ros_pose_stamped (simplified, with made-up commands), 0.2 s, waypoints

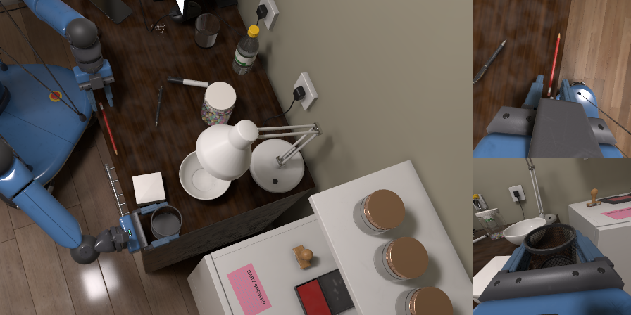R 744 -223 73, 71 70 -5, 70 -71 0, 81. L 423 4 70, 35 -36 -87, -71 -70 0, 36. Camera 820 -470 1384, 1 35 -94, 91 39 16
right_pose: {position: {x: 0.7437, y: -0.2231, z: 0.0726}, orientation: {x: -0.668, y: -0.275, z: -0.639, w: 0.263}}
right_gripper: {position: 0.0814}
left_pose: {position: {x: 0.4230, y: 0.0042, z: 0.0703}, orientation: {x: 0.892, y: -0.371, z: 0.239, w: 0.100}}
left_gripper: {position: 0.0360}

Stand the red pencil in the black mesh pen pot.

right_pose: {position: {x: 0.7434, y: -0.2231, z: 0.0712}, orientation: {x: -0.669, y: -0.275, z: -0.639, w: 0.263}}
right_gripper: {position: 0.0753}
left_pose: {position: {x: 0.4235, y: 0.0002, z: 0.0440}, orientation: {x: 0.892, y: -0.372, z: 0.238, w: 0.100}}
left_gripper: {position: 0.0320}
